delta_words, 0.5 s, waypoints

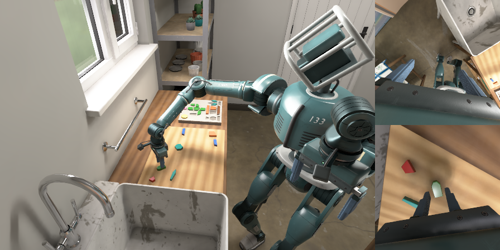R -162 837 841, 0 100 1, -50 0 87, 36. L 286 436 330, 0 100 0, -51 0 86, 110. Base. Camera 887, -2 58 81, 100 3 0

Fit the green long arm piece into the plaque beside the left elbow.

R left 1 down 20 near 2 ccw 1 L right 0 B500500500
